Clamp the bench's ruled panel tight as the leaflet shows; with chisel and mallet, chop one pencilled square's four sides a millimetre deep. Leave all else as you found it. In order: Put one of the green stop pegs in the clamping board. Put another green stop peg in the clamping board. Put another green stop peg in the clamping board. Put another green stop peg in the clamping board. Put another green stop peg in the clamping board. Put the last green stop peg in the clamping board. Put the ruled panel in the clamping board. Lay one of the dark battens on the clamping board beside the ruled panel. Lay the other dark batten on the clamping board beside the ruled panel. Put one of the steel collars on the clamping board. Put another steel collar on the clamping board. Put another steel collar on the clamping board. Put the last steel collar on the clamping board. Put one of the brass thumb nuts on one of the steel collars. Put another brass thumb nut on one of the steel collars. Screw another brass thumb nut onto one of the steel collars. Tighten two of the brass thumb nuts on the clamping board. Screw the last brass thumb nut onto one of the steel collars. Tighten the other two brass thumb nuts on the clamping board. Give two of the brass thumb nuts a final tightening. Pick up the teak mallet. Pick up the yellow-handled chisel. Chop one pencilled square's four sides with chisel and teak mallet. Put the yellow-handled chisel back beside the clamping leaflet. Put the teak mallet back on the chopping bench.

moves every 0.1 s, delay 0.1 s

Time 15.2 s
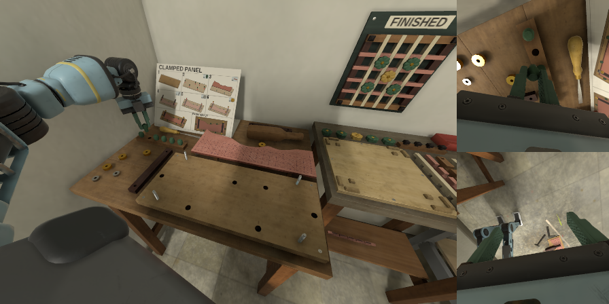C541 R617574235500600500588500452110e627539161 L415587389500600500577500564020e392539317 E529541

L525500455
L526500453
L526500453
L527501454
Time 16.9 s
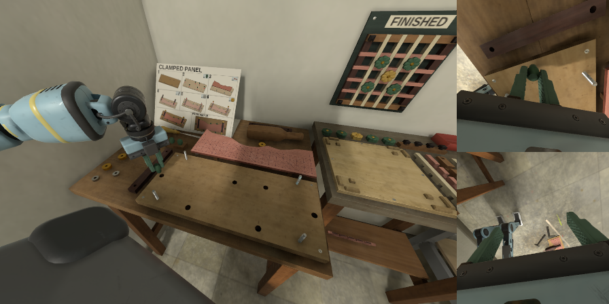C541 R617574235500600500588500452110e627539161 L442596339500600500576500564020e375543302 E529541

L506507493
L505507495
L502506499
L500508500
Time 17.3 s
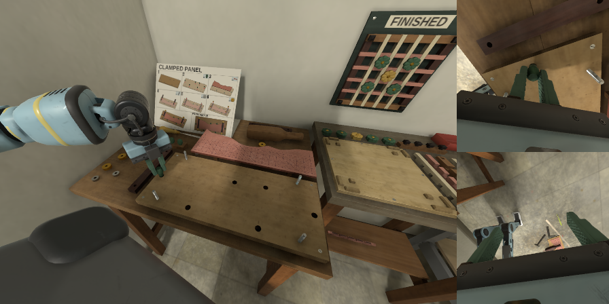C541 R617574235500600500588500452110e627539161 L444598337500600500577500564020e375544302 E529541

L499510500
L500511500
L500510500
L500507500
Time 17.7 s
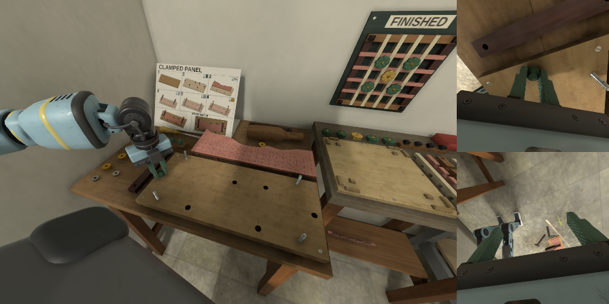C541 R617574235500600500588500452110e627539161 L444603337500600500577500564021e375545303 E529541

hold
hold
hold
L500500501500500500500
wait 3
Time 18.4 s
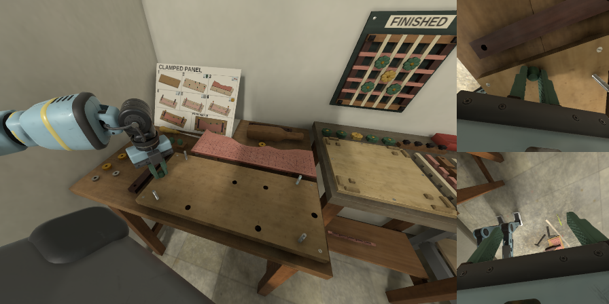C541 R617574235500600500588500452110e627539161 L444603337500600500577500564020e375545303 E529541

L500500501500500500512
hold
hold
hold
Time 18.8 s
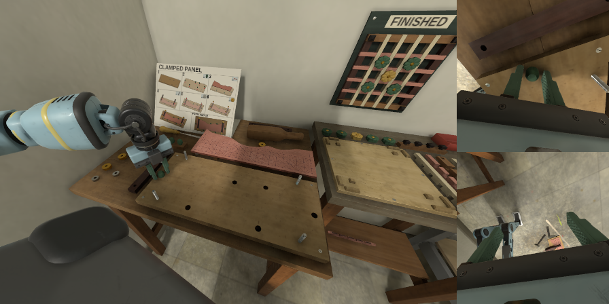C541 R617574235500600500588500452110e627539161 L444603338500600500577500564032e375545303 E529541

L500496500
L498485501
L493478509
L483481524500498500500
L475488537500497500500
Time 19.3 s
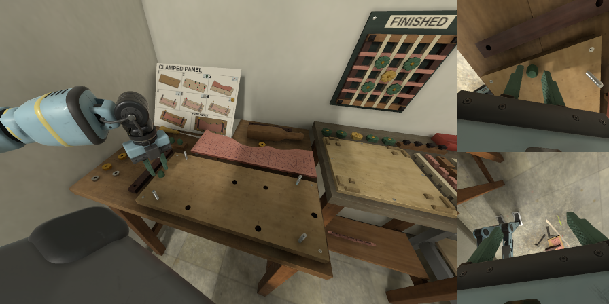C541 R617574235500600500588500452110e627539161 L443598339500600500577500564032e375544302 E529541

L471492542500497500500
L471494542500497501500
L471495542500497501500
L471496542501497500500
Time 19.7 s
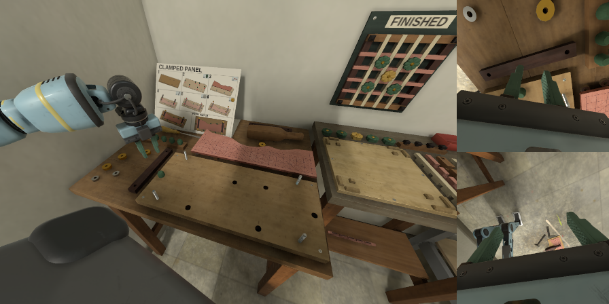C541 R617574235500600500588500452110e627539161 L431593356500600499574500568032e376544303 E529541

L471498542501497500500e511495510
L470500542501497501500e514494512
L471502543501497501500e517494515
L471504542501497501500
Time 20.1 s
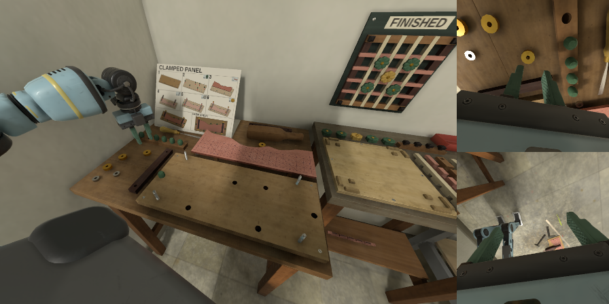C541 R617574235500600500588500452110e627539161 L417593376500600499570500572032e382541309 E529541

L472505542501497500500
L474508539
L478507532501498501500
L484505524
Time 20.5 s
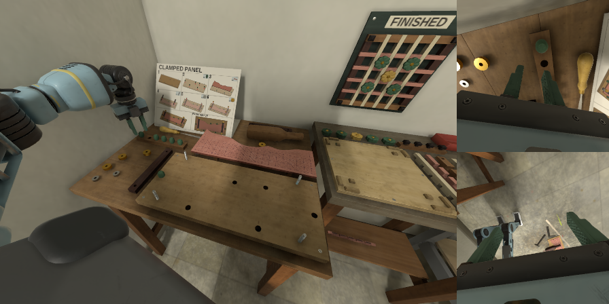C541 R617574235500600500588500452110e628539161 L407595391501600499567500574032e391541316 E529541

L492503512
L499501504
hold
hold
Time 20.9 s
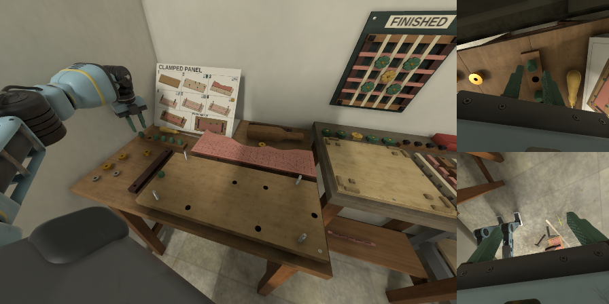C541 R617574235500600500588500452110e627539161 L402596397500600500567500575032e398542320 E529541

L498508500500499500500
L497516499
L497518499500499500500
L499515500
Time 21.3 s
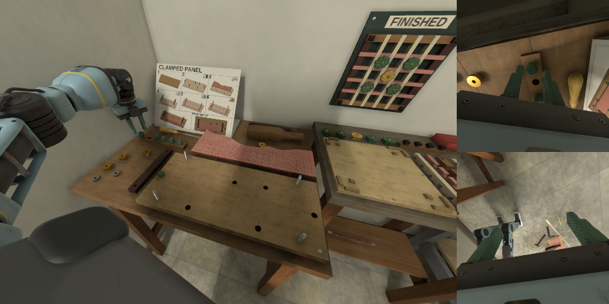C541 R617574235500600500588500452110e627539161 L402600397500600500566500575032e397544320 E529541

L501509500
hold
hold
L500500500500500500468
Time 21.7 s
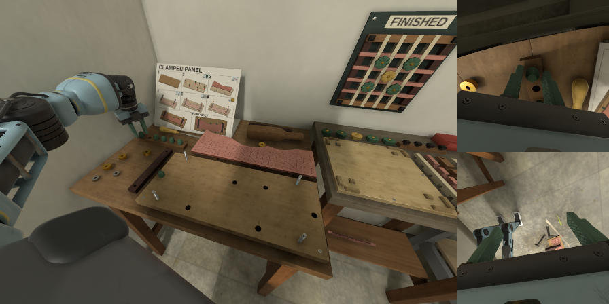C541 R617574235500600500588500452110e627539161 L402603397500600500565500576032e397545320 E529541

hold
hold
hold
hold
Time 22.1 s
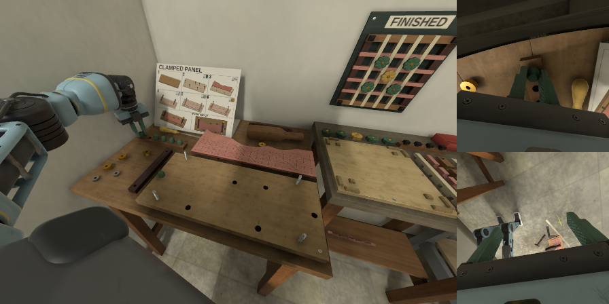C541 R617574235500600500588500452110e627539161 L402603397500600500565500576021e397545320 E529541

hold
L500485500
L502471498
L510472488
L519482476
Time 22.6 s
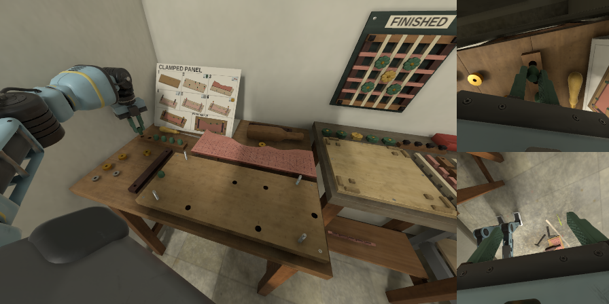C541 R617574235500600500588500452110e627539161 L403596396500600500566500576021e397543320 E529541

L524487467
L529490462
L533493458
L535495457
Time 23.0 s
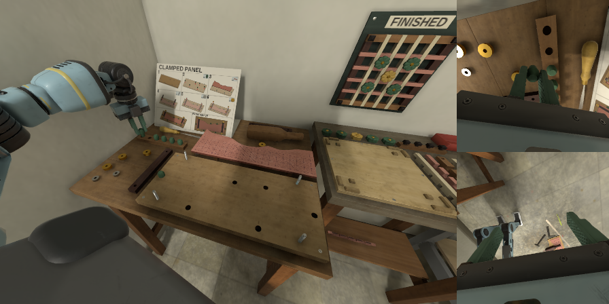C541 R617574235500600500588500452110e628539161 L414590382499600501566500575021e385541312 E529541

L535497457
L534499457
L534501456
L534501456
